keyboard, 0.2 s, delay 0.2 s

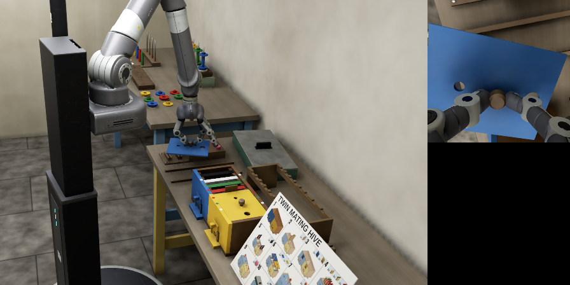R -38 896 1837, 6 100 1, 99 -6 12, 15, tips 0 -22 175, 30 99 175, 0 16 177, -30 99 175. Base. Camera 1083, 3 44 90, 100 -6 0

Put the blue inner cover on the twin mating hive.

> d17 r3 s27 q15 x15
